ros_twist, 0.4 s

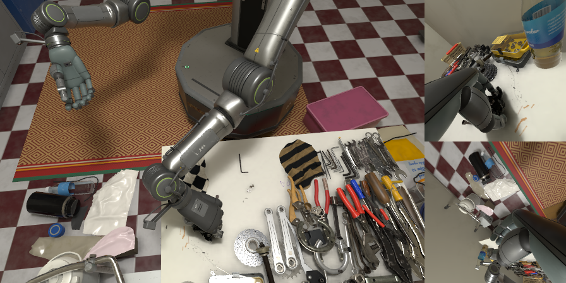R 692 -113 254, 50 87 0, 0 0 -100, 18, tips 18 38 148, 25 74 149, 5 73 149, -15 75 145, -33 77 130. L 679 371 22, 0 0 -100, 30 -96 0, 35, tips 18 -19 148, 18 -92 149, 7 -52 88, -12 -48 79, -26 -47 71. Camera 807 519 830, -40 -34 -85, -64 77 -1

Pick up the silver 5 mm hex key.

right_twist: {linear: {x: 0.000, y: 0.000, z: 0.000}, angular: {x: 0.00, y: 0.00, z: 0.00}}
right_gripper: {position: 0.018}
right_thumb: {thumb_x: 0.000, thumb_y: 0.000, thumb_z: 0.000}
right_index: {index_x: 0.000, index_y: 0.000, index_z: 0.000}
right_middle: {middle_x: 0.000, middle_y: 0.000, middle_z: 0.000}
right_ring: {ring_x: 0.000, ring_y: 0.000, ring_z: 0.000}
right_little: {little_x: 0.000, little_y: 0.000, little_z: 0.000}
left_twist: {linear: {x: 0.000, y: 0.000, z: 0.000}, angular: {x: 0.00, y: 0.00, z: 0.00}}
left_gripper: {position: 0.028}
left_thumb: {thumb_x: 0.000, thumb_y: -0.015, thumb_z: 0.000}
left_index: {index_x: -0.001, index_y: 0.003, index_z: 0.000}
left_middle: {middle_x: 0.000, middle_y: 0.000, middle_z: 0.000}
left_ring: {ring_x: 0.000, ring_y: 0.000, ring_z: 0.000}
left_little: {little_x: 0.000, little_y: 0.000, little_z: 0.000}
